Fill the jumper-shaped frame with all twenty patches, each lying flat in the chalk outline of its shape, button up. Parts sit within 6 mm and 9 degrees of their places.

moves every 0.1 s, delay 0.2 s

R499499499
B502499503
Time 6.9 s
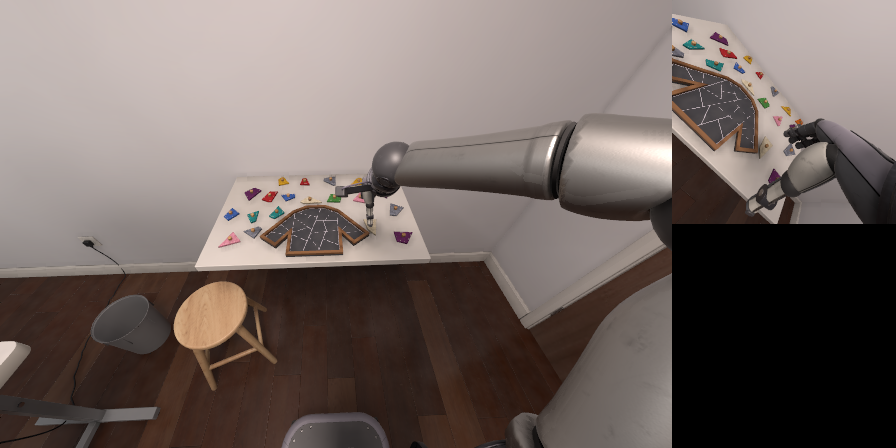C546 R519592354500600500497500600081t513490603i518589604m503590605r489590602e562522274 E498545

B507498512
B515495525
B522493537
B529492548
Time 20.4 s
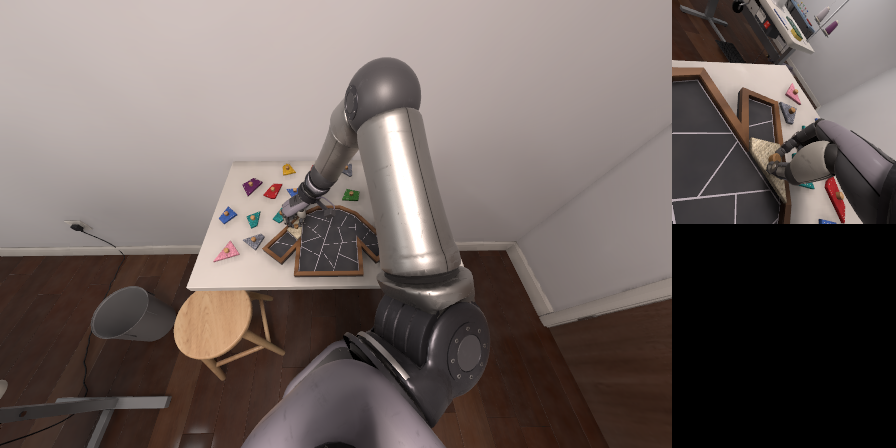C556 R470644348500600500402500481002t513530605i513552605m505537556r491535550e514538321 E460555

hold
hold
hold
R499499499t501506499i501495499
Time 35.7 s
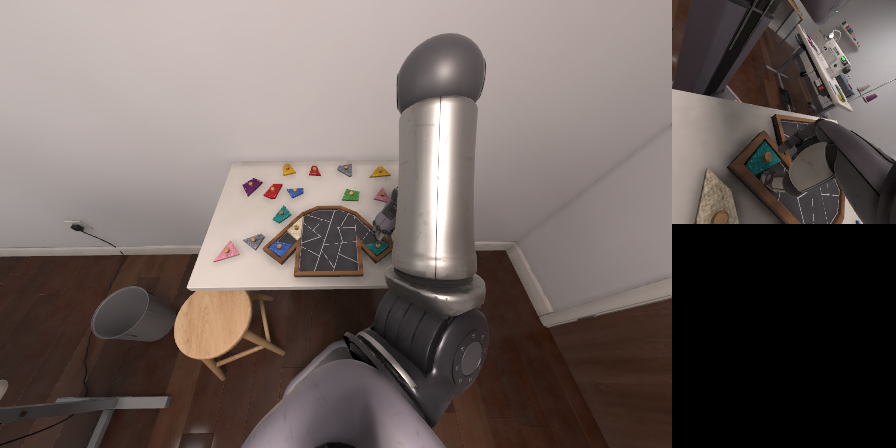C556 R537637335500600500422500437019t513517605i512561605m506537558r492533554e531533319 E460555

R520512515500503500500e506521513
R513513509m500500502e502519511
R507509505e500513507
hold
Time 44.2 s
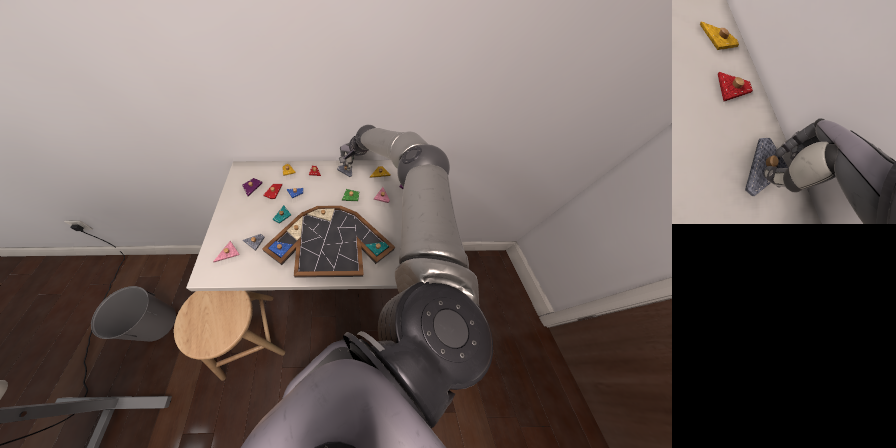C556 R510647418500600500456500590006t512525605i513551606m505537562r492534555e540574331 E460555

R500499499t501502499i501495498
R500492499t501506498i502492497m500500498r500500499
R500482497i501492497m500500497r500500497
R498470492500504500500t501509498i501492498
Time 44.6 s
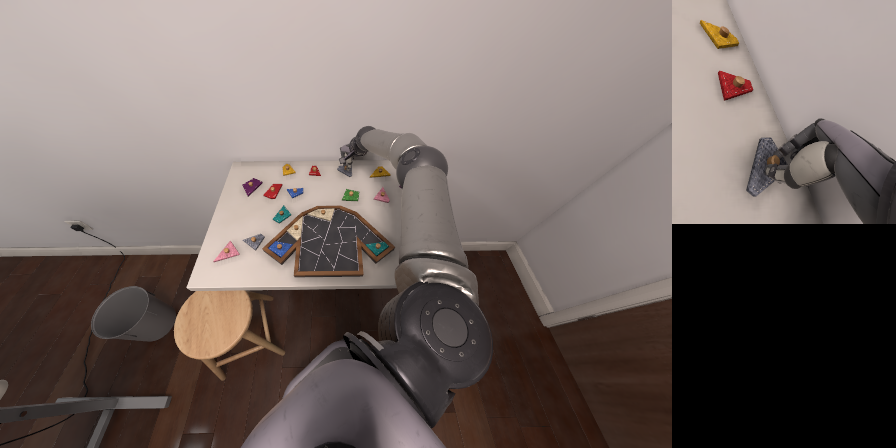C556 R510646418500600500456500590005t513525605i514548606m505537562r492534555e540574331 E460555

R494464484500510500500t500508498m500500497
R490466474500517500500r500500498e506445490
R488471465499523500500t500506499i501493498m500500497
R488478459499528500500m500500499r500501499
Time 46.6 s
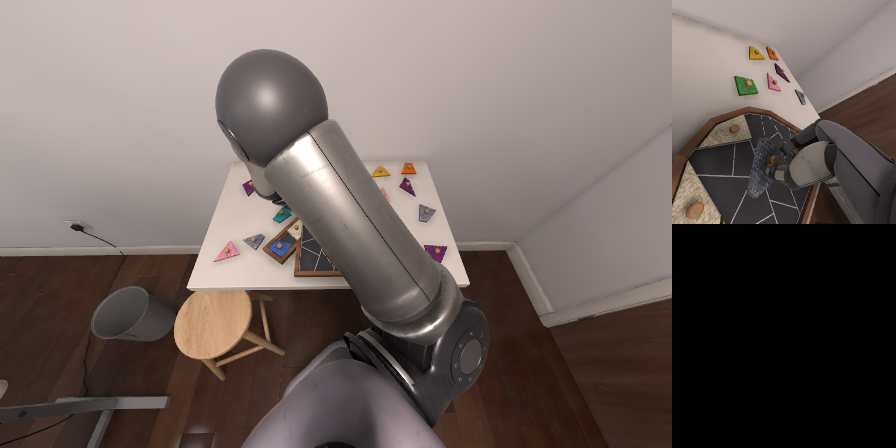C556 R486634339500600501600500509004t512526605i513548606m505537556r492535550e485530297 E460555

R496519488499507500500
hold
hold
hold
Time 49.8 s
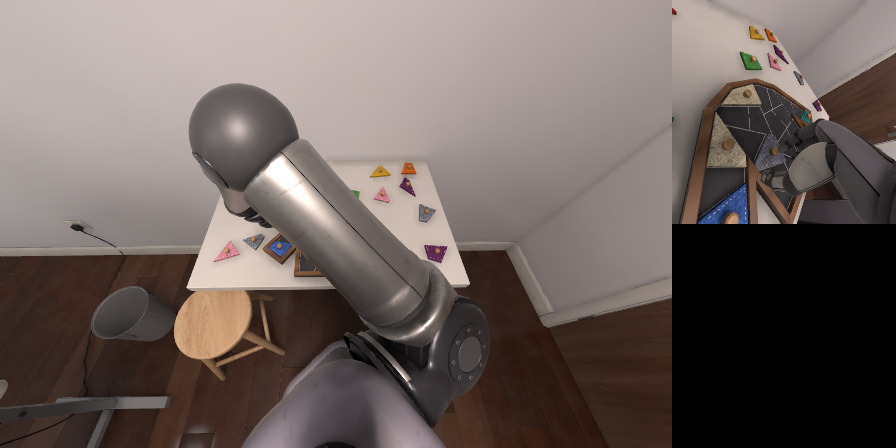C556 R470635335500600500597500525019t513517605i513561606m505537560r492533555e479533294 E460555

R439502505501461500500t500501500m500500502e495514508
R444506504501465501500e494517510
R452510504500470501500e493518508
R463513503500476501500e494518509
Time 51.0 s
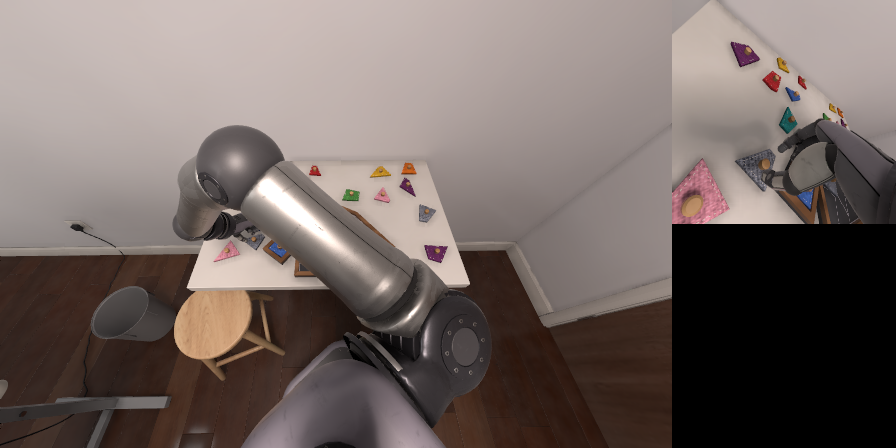C556 R438641338500600500558501582018t513518605i513561606m505537562r492534555e475544298 E460555

hold
R500504499t500505500i500493500
R500513499501500500500
R501518499t500505500i500492499
R501516499t500504500i501492500
R500510499t500504500
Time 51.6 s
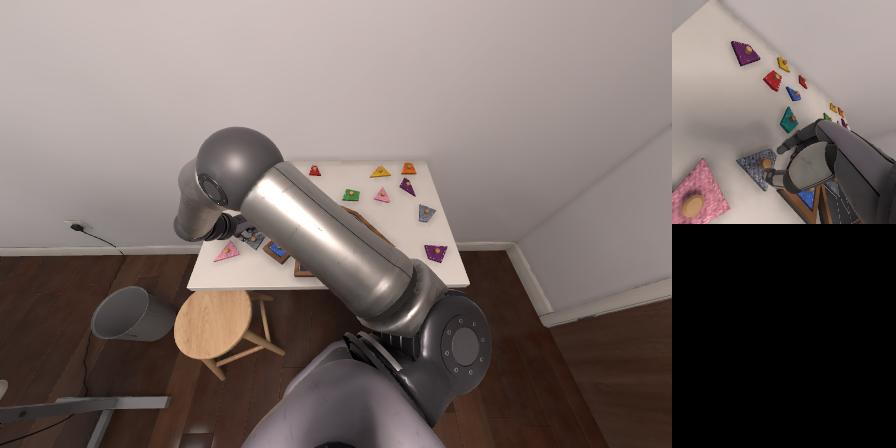C556 R438643338500600500558500582011t513522605i513555606m505537562r492534555e474546298 E460555

Rt500504500i501494500
Rt499505500i500494500
Rt500503499i501494498
R500496499t500506498i501492497m500500498r500500498
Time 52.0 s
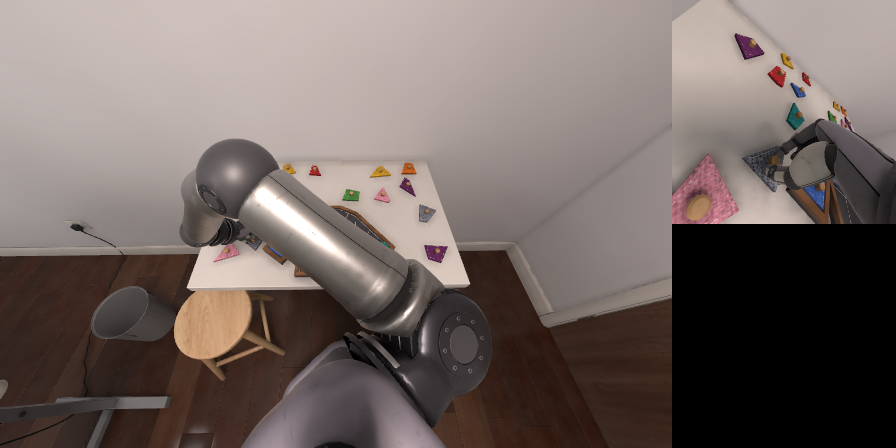C556 R438647338500600500558500582005t513526605i514549606m505537562r492534555e473548298 E460555

R501486499m500500497
R504474499500497500500r500500497
R509464499500492500500i501494498m500500497e518467497
R519462500500482500500r500500498e526457496
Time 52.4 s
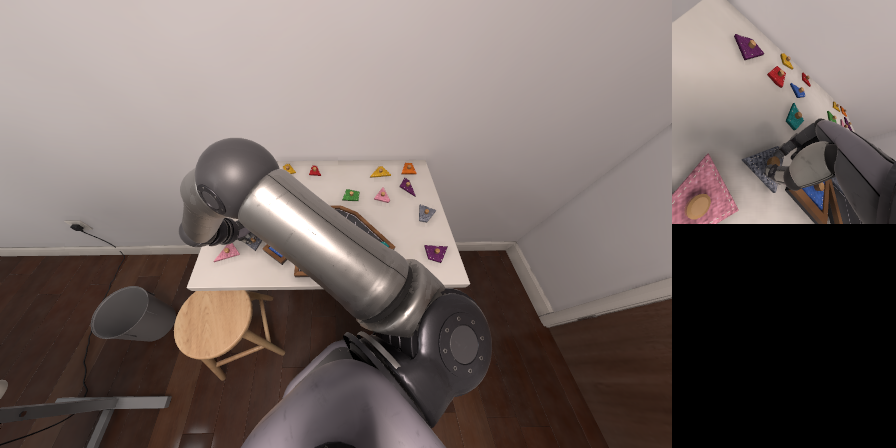C556 R439644338500600500558500582004t513525605i513548606m505537560r492534554e474545298 E460555

R531465500500471500500e534450492
R541473500500462500500m500500498r500501498e536451487
R547484499500457499500e533458483
R548492498500456499500e528467485
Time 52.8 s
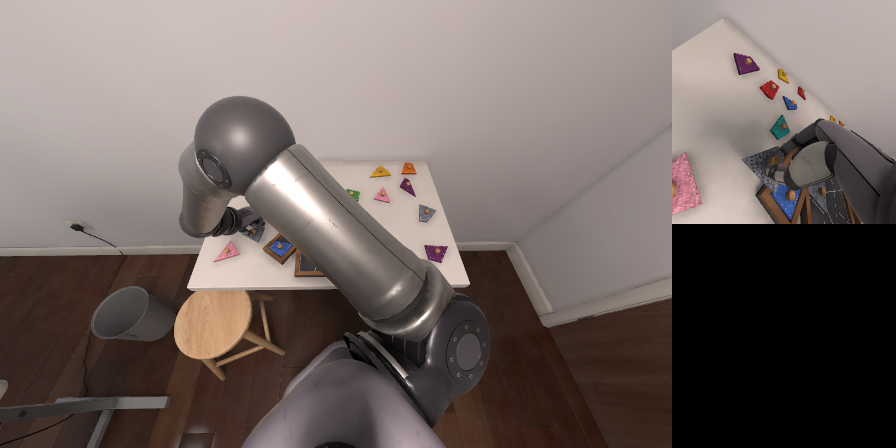C556 R445633339499600501537500593004t513526605i514548606m505537558r492534551e484530295 E460555

R547498497499458498500e540476507
R545500497498460498500e558484530
R545501498499459499500e579493545
R547501499499455500500e600502548
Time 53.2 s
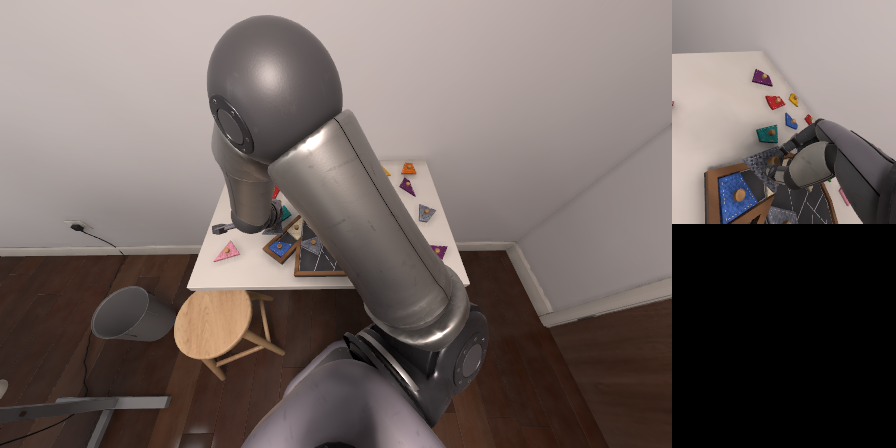C556 R461629339500600501488499599004t513526605i514548606m505537556r492535550e497520296 E460555

R550500498500452501500e618514541
R552500498500450501500e624524525
R552501497500449500500e613529507
R552502497500448500500
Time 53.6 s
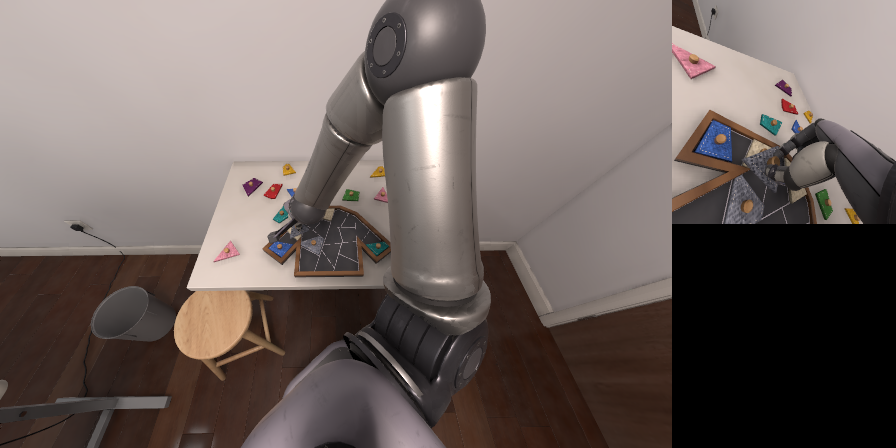C556 R478630339500600500440501580004t513526605i514548606m505537556r492535550e534523310 E460555

R545502496500454500500e554514488
R536500498501463500500e522502489
R528499499501471501500t502506498r500501499e502495493
R523498501501475501500e492492497
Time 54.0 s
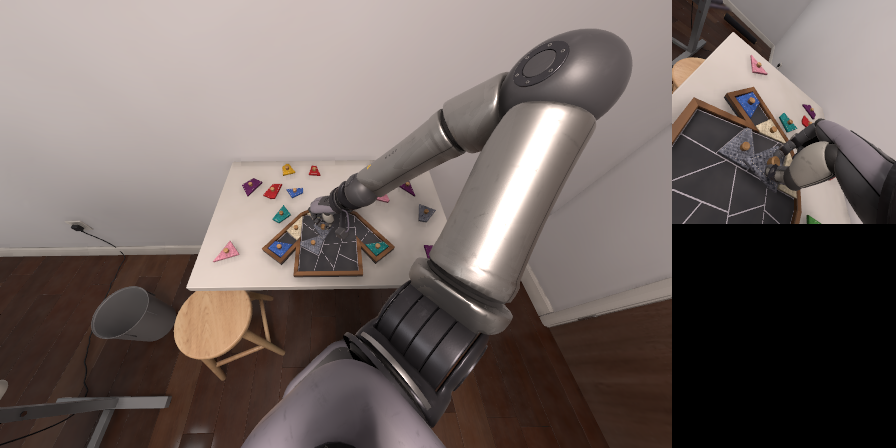C556 R494630338501600499407501536004t513526605i514548606m505537556r492535550e556529307 E460555

R525499501500475500500e487492500
R535500500500467499500e478492504
R544501500500459499500e470494509
R548503500500455500500e465499516
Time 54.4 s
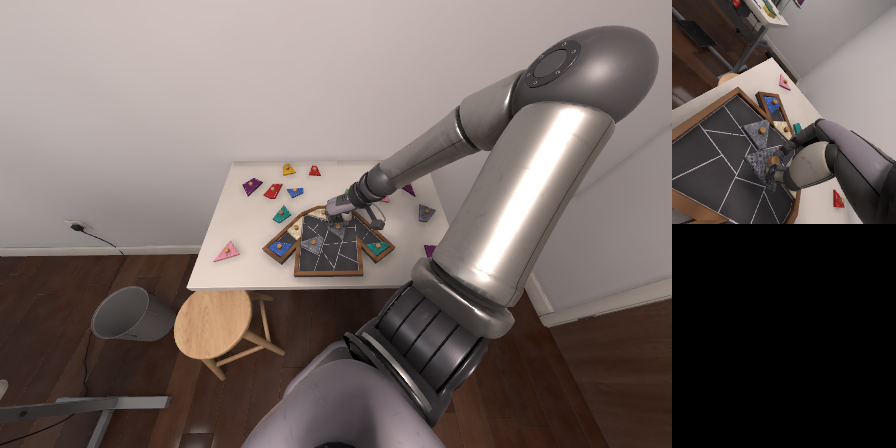C556 R505630338500600500400500500004t514526604i514548606m505537556r492536549e553526306 E460555

R547508500500456500500e465507521
R540515499500461500500e469514524
R531521499499469500500e473519525
R521523499499479500500e478521523
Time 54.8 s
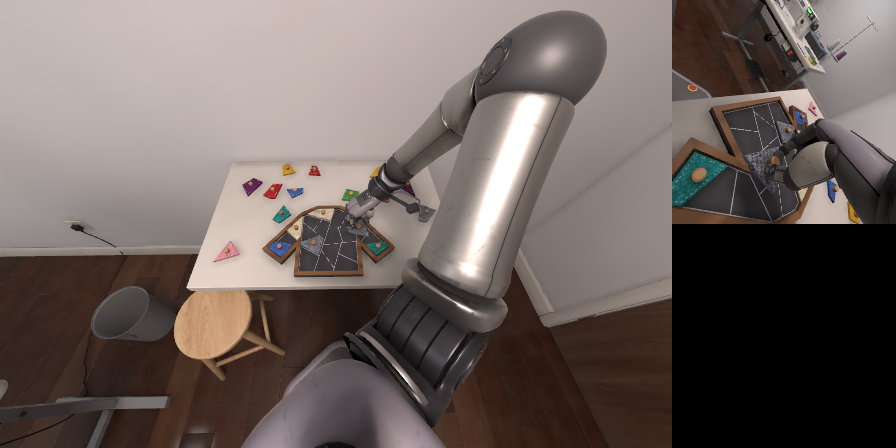C556 R521633339500600501412500452004t514526604i514548606m505537556r492536549e542527312 E460555

R512522499500487500500e482519518
R505515499t500506499
hold
R500502499
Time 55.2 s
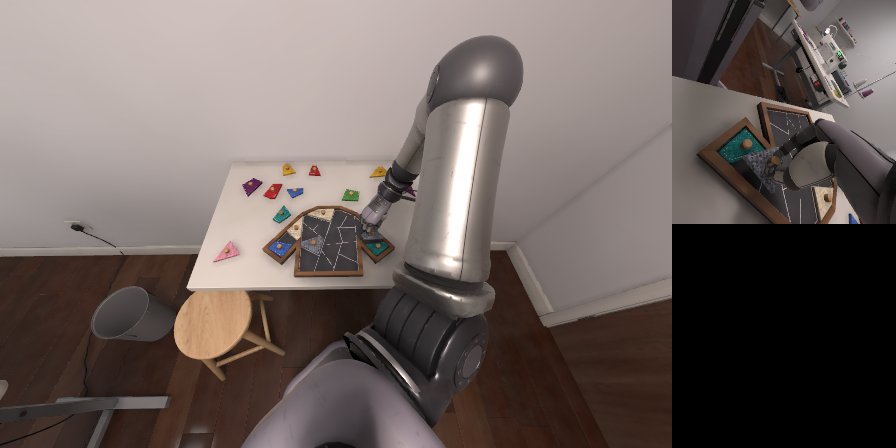C556 R527640338499600500423499436004t514526604i514548606m505537556r492536549e536533319 E460555

hold
hold
hold
R500501500500497499500
R499503499500495500500e491504504
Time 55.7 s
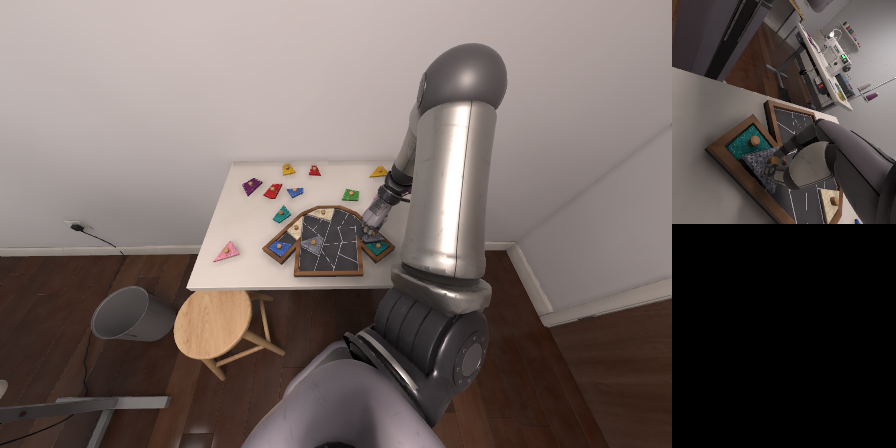C556 R527641338500600500424500435004t514525605i514548606m505537556r492536549e536534319 E460555

R499505499500495500500e489506505
R499505499e489505505
R499504499e491505504
R500504499e491505504
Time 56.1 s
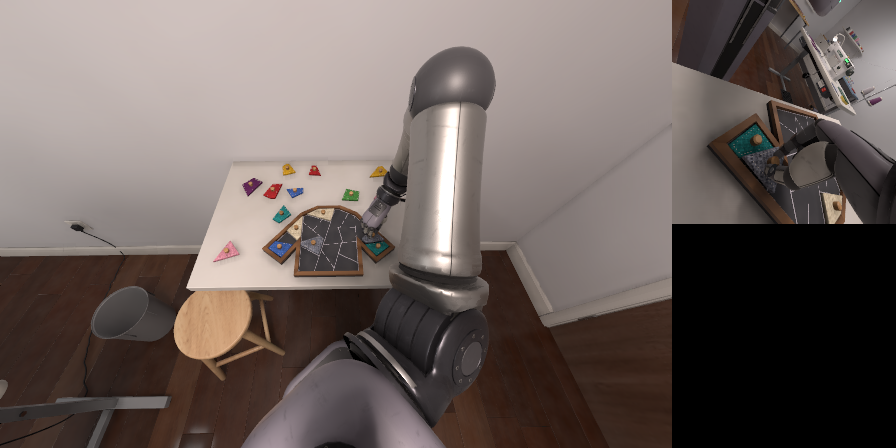C556 R527642338500600500427500432004t514525605i514548606m505537556r492536549e533535320 E460555

R500505500e491505504
R500505500e492506504
hold
R499502499
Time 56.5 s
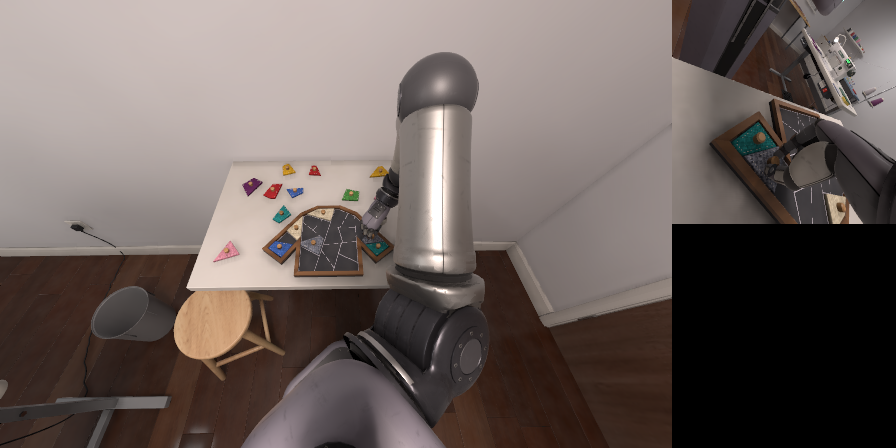C556 R527644339500600500427500431004t514526605i514548606m505537556r492536549e529537322 E460555

hold
hold
R500499499t499505499i500496499
R500498499t500502500i500499500e493500500
R500495499t500499500i500501500e490498499
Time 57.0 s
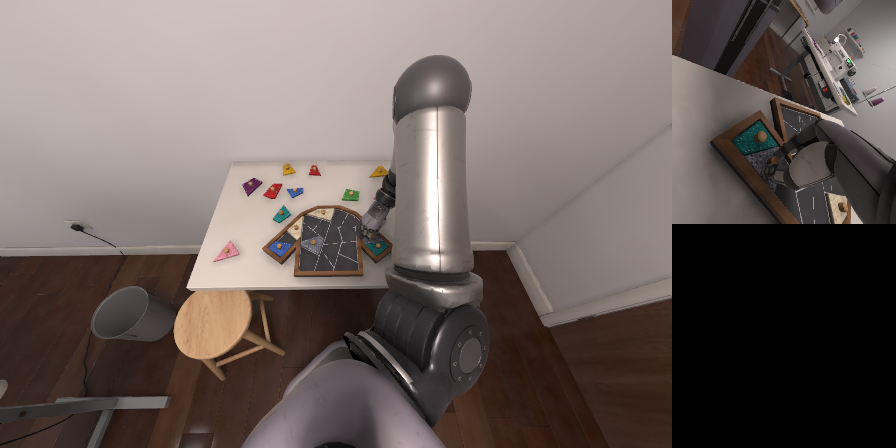C556 R527645339500600500427500432005t513525605i513548606m505537556r492536549e529537322 E460555

R500491499t500498500i500502500e488496498
R500485501t501496500i500503500e492492495
R501481504500502500500t501496500i500504500
R504480514500506500500t500493500i500511500m500500502r500499503
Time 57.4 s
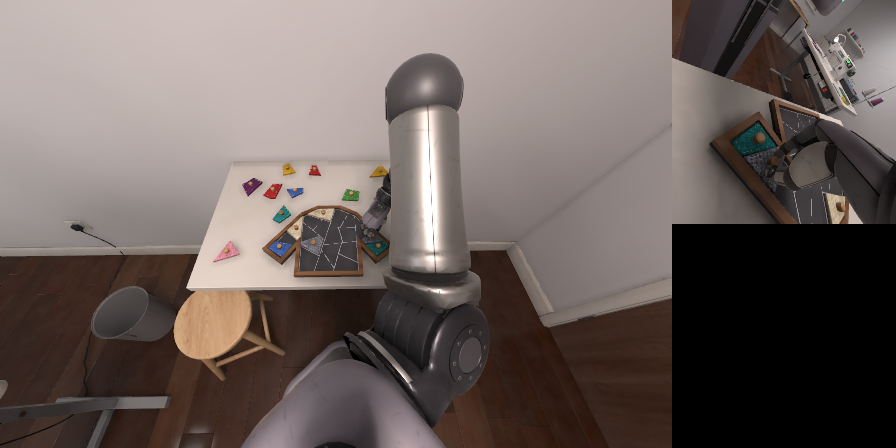C556 R527641339500600500427500432009t514522605i513551606m505537556r492536549e526536321 E460555

R508481526500510500500t499496500m500501503r500499504
R512485540500515500500i499507499m500501503r500499504
R516489550500519500500m500500502r500499503
R518493556500522500500m500499503e519523513
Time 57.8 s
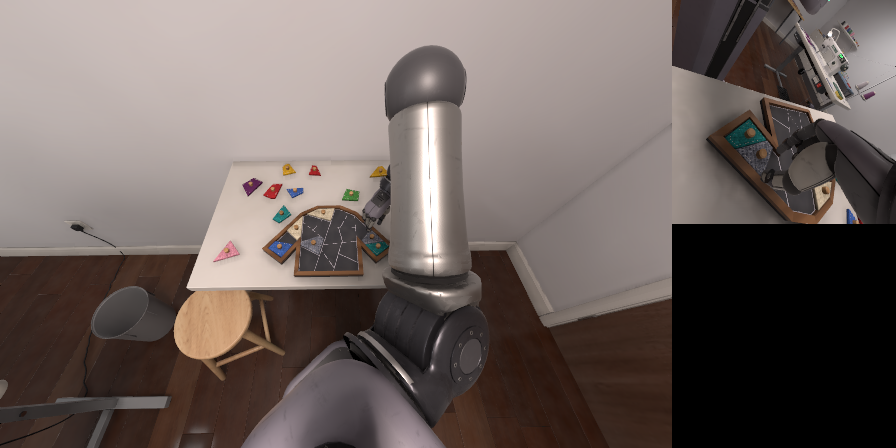C556 R530636349500600500419500441019t513518605i513560605m505538559r492534553e526535321 E460555

R519496559500523500500m500500502r500500502e521529515
R519500559500523500500m500500501e522535515
R518504556501523500500m500500501e521538514
R516508549501520500500e519540512
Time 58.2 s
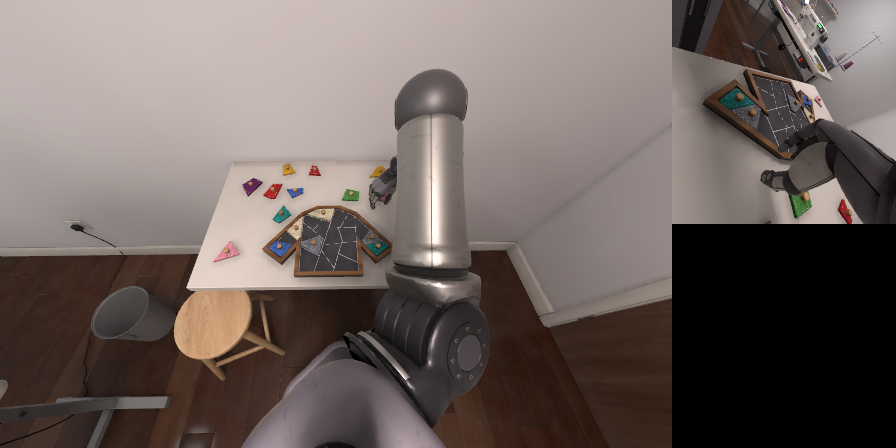C556 R536635368500600499406499465019t513517605i512561605m505537561r492534555e533545326 E460555

R513511541501517500500e516539510
R509513529501512500500e513535509
R506514519501508500500e509528505
R503510510e506518502
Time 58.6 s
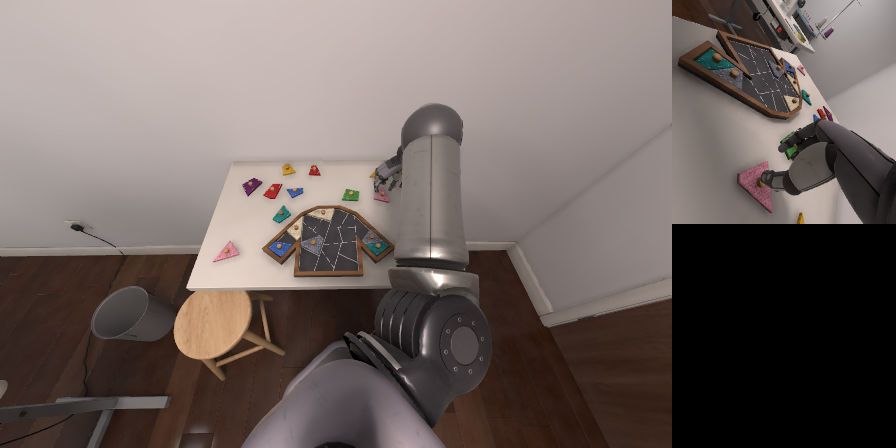C556 R541639382500600500402500482019t513517605i512561605m505537562r492534556e538558329 E460555

R501505504
hold
hold
hold
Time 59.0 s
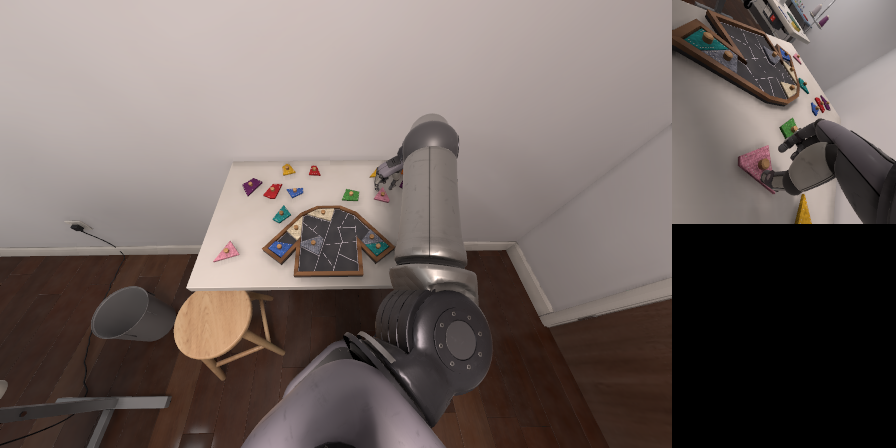C556 R541641384500600500401500485019t513517605i512561605m505537562r492534556e540562330 E460555

R499509499t500506499i500496500
R499516499
R500518499t500506500i500496500
R500513499i500496500
Rt499503500i500496500
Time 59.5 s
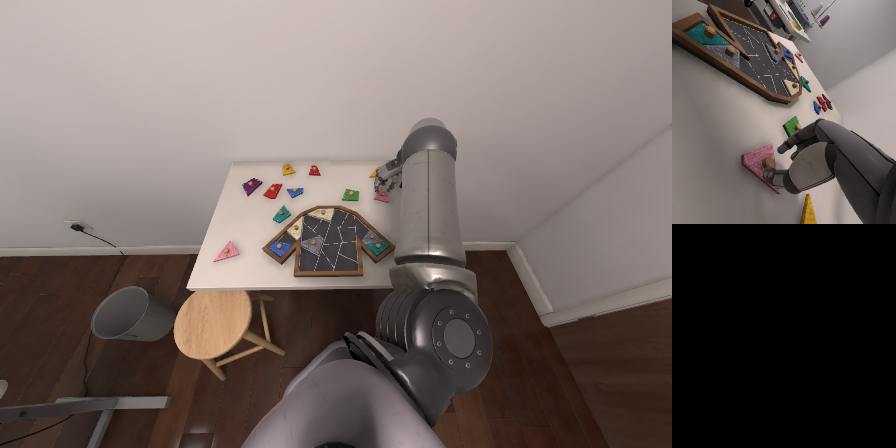C556 R541645384500600500401500485012t513523604i513558605m505537562r492534556e540565331 E460555

Rt499504500i500496500
R499500499t500504500i501496500
R500499499t501500500i500495500
R500492499t500499500
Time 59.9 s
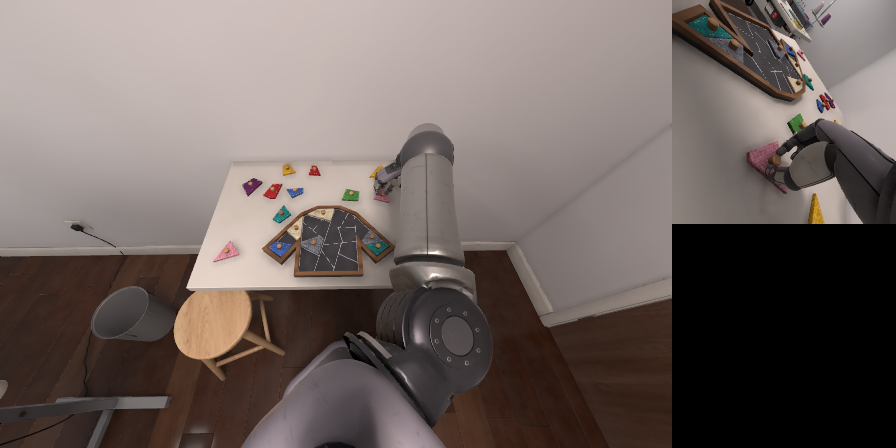C556 R541647384500600500401500485006t512526605i513553605m505537562r492534556e540567331 E460555

R499482498i500495500
R494471493t500506499i500497499r500500499
R488464486500498500500t501509498i501495498m500500498r500500497
R479464473500496500500m500500497
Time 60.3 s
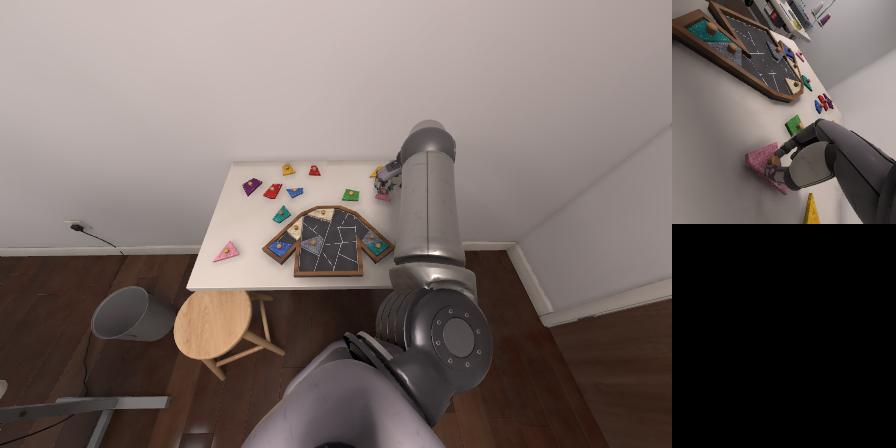C556 R541642383500600500401500485005t512525605i513549606m505537562r492534555e539562330 E460555

R471468461500494499500i501494498e479443483
R463477450500493499500m500500497r500500498e476444479
R459486444500492500500t500506499i501495499r500500498e475451477
R457494441499491500500m500500497r500500498e475459477
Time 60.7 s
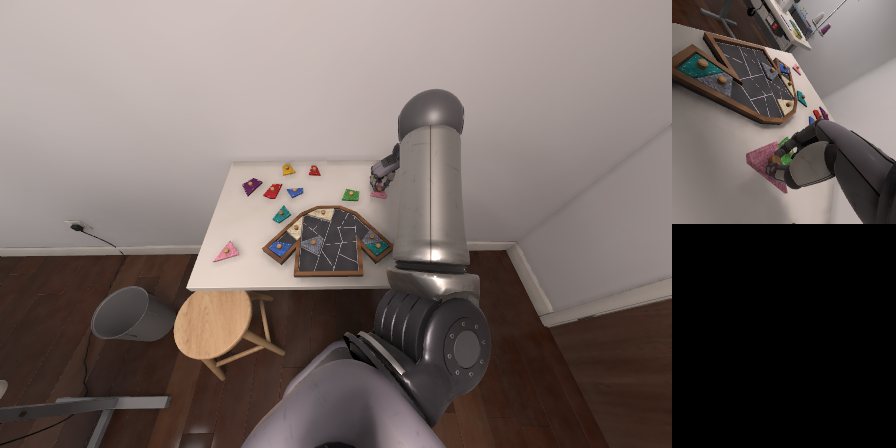C556 R530631370500600501402500478004t513527604i513550605m506537558r492534552e532544325 E460555

R456498440499491500500e476465477
R455499440499491500500e477470477
R455499440499491500500i501494498r500501499e478473476
R455499440499491500500e480476476
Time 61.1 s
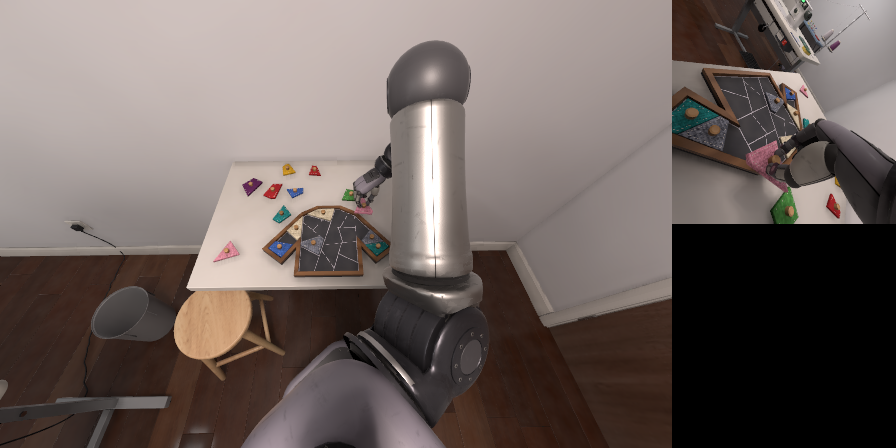C556 R517631353500600501405500470003t512528605i514550606m506537556r492534551e524531317 E460555

R456500440499491500500e482479477
R458504443499492500500e484484481
R460508446500492500500e486490486
R466515454500493500500e489498495
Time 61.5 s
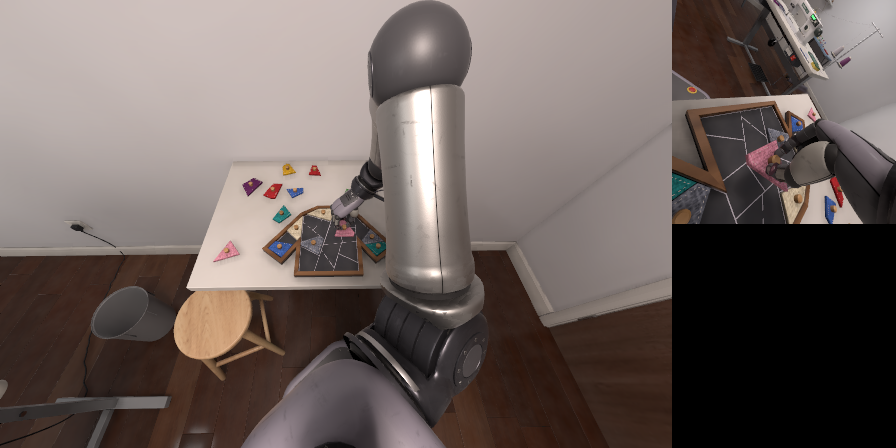C556 R502631333500600500408500460003t512528605i514550605m506537556r492535550e517523310 E460555

R473520463500494500500e493505504
R482522475
R489521485
R494514492
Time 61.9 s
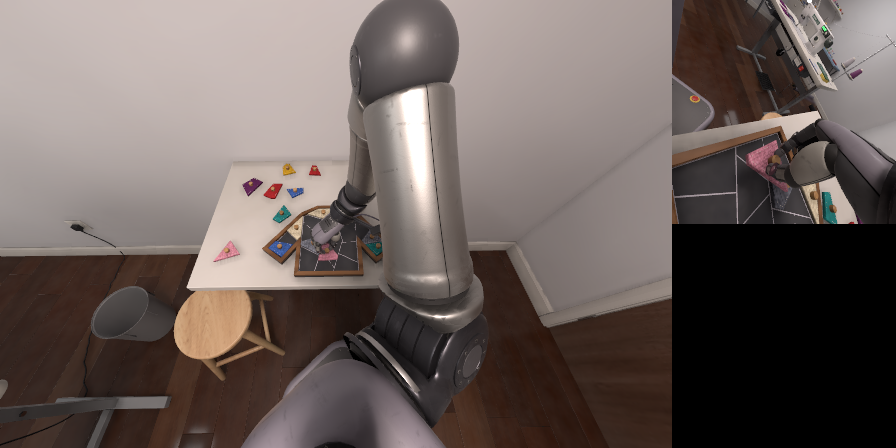C556 R493637320500600501411501453003t512528605i514550605m506537556r492535550e514523310 E460555

R497507496t502506498i500495498
hold
hold
hold
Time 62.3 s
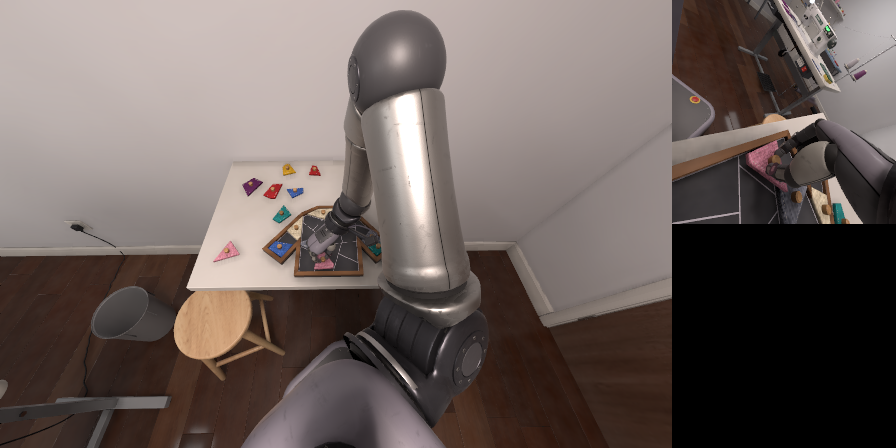C556 R491641318500600500412500453003t513528605i513550605m506537556r492535550e514526312 E460555

R500502500500499500500
R501504500500498500500
R500505499
R500505499
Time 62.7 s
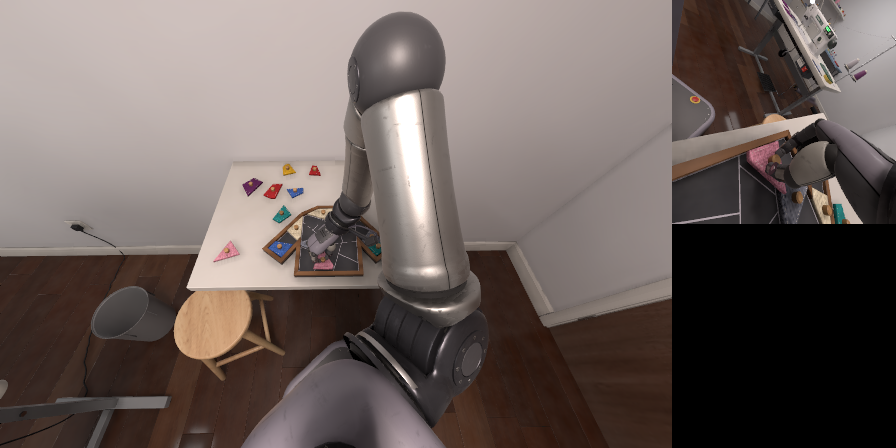C556 R491641319500600500412500452003t514528604i513550605m506537556r492535550e514527313 E460555

R500505499
R500504500
R500505500
R499505499
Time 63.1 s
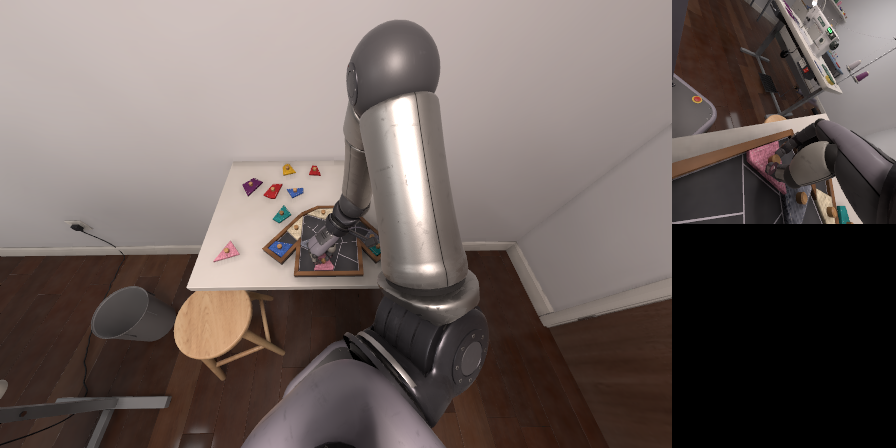C556 R491643319500600500412500452003t514528604i513550605m506537556r492535550e514528314 E460555

R499504499t500505499
hold
hold
hold
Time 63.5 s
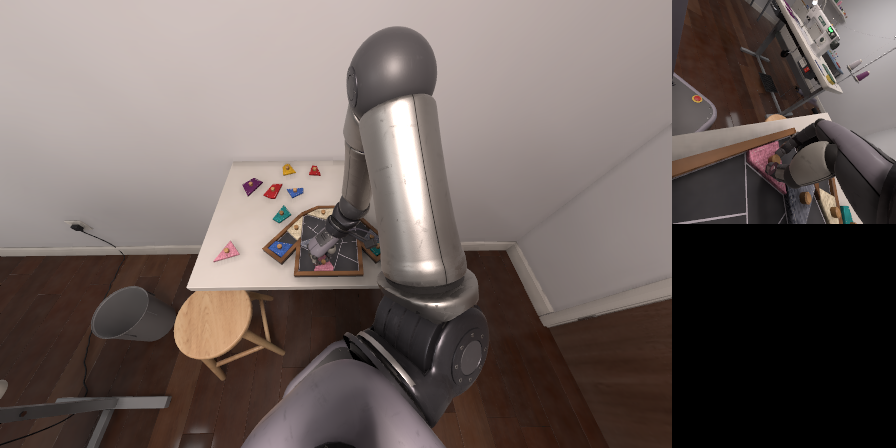C556 R491645319500600500412500452003t513528605i513550605m506537556r492535550e514529315 E460555

R500499499t500503499i501497499
R500498499t500500499i500499500
R500495499t500498500i500501500
R499491500t500497500i499503500
R497484500t500496500i499504500
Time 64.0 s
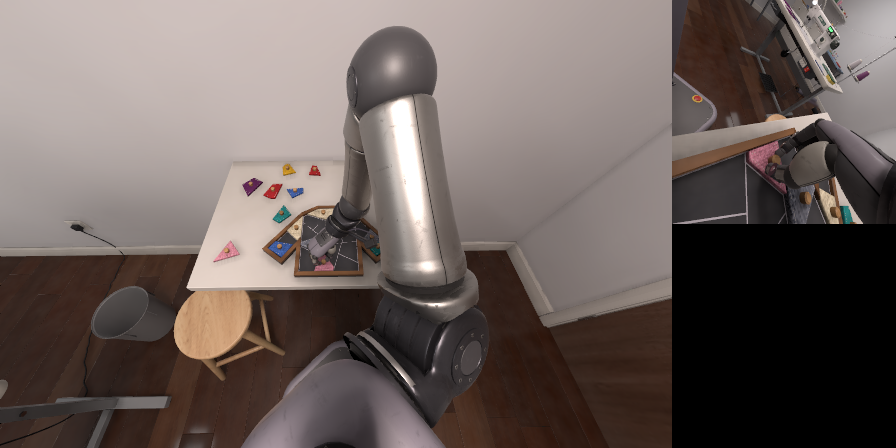C556 R491644318500600500412500452006t513526604i513551605m506537556r492535550e514529315 E460555

R493478500t500492500i500508500m500500502r500500501
R480476501500501500500i500507500r500499503
R465477504m500501503r500499504e484488481
R448482506500502500500m500499504r500499504
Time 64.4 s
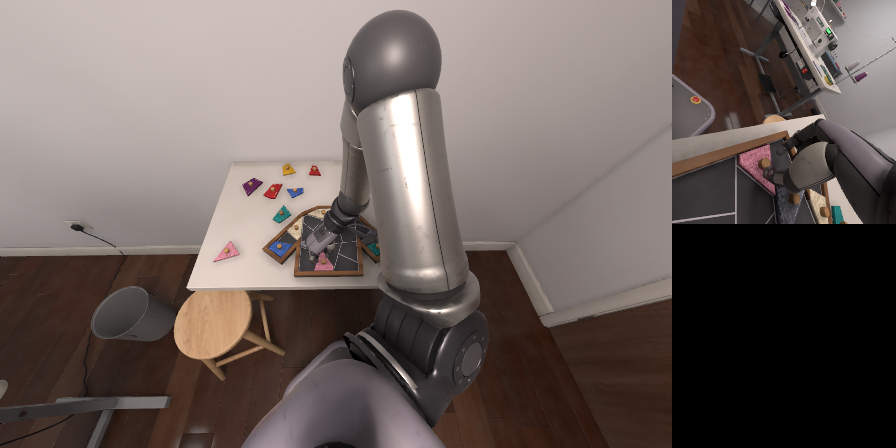C556 R488637319500600500412500452017t513519605i513559605m506537558r492534552e512524310 E460555

R435487509500502500500i500501500m500499504
R426493509500503500500
R421497510500503501500r500500501
R420499509500503501500
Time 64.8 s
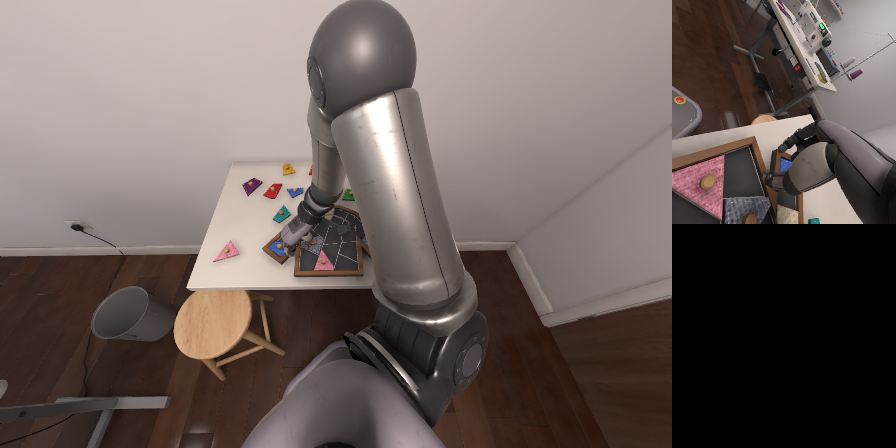C556 R470633322501600500411501454018t513518605i513560605m506536562r492534555e502524304 E460555

R420500509500503501500
R421501509500503501500e462526493
R425504509500503501500e464530495
R434509508500503501500e469532498
